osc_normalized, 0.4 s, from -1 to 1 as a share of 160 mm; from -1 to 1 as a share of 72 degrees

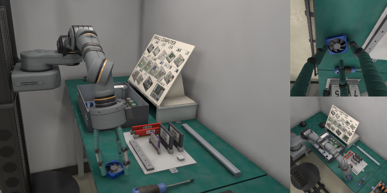R 275 -623 24, 11 -25 -96, 59 79 -14, 70. Base. Camera 101 -1214 491, 37 86 -35, 93 -37 5

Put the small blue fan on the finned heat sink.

[0.002, 0.003, 0.094, 0.000, 0.000, 0.000, 0.03, 0.000, 0.000, 0.000]
